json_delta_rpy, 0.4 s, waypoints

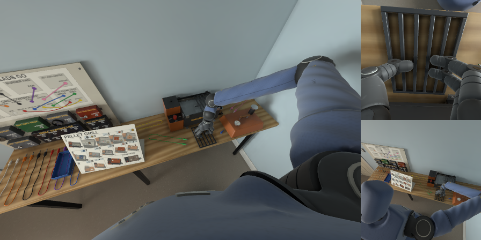R 591 -338 -18, 0 0 -100, -6 100 0, 32, tips 0 -27 159, 15 28 160, -15 28 160. Base. Head -14 52. Camera 130 -27 848, 60 -15 -79, -25 -97 0

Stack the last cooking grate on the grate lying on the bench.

{"arm": {"position": {"x": 0.3, "y": -0.9, "z": 15.4}, "grip": 0.24, "thumb": {"thumb_x": 0.0, "thumb_y": -3.4, "thumb_z": -0.1}, "index": {"index_x": 0.0, "index_y": 0.8, "index_z": 0.0}, "middle": {"middle_x": 0.0, "middle_y": 0.7, "middle_z": -0.1}}}
